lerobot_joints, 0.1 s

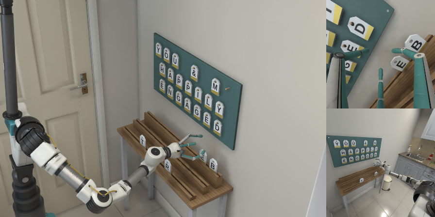R joints 43 47 -42 87 -16 -24 -107, 871 -353 214, 99 4 -12, -12 0 -99, 80, tips 0 -46 200, 40 23 200, -40 24 200. Torso joints 258. Base. Camera -220 -1792 1536, 44 73 -52, 86 -51 1
{"j1.pos": 42.6, "j2.pos": 46.6, "j3.pos": -42.1, "j4.pos": 86.9, "j5.pos": -16.1, "j6.pos": -23.7, "j7.pos": -106.6, "grip.pos": 46, "thumb_x.pos": 0.0, "thumb_y.pos": -46.4, "thumb_z.pos": 199.7, "index_x.pos": 40.0, "index_y.pos": 23.4, "index_z.pos": 199.7, "middle_x.pos": -40.4, "middle_y.pos": 23.8, "middle_z.pos": 199.8, "t1.pos": 257.7, "forward.pos": 0.0, "left.pos": 0.0, "turn_left.pos": 0.0}

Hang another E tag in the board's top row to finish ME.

{"j1.pos": 37.3, "j2.pos": 41.7, "j3.pos": -36.6, "j4.pos": 81.9, "j5.pos": -23.8, "j6.pos": -18.8, "j7.pos": -105.3, "grip.pos": 46, "thumb_x.pos": 0.0, "thumb_y.pos": -46.6, "thumb_z.pos": 199.7, "index_x.pos": 39.9, "index_y.pos": 23.9, "index_z.pos": 199.5, "middle_x.pos": -40.5, "middle_y.pos": 23.8, "middle_z.pos": 199.7, "t1.pos": 258.5, "forward.pos": -0.1, "left.pos": 0.1, "turn_left.pos": 0.0}
